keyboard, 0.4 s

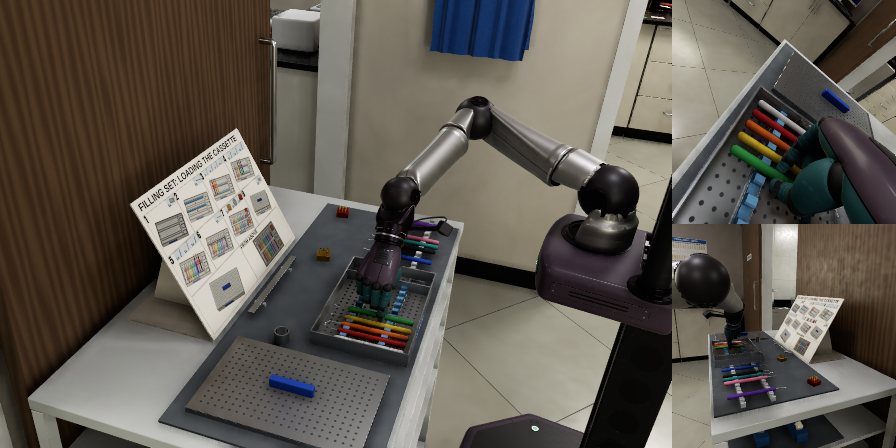R 129 753 1010, -2 100 -6, -34 -6 -94, 0, tips 16 37 124, 16 58 125, 6 45 63, -10 43 56, -22 42 51. Base. Camera 1646, 2 48 88, 100 -5 0

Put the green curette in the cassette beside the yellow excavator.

> f1 q2 j1
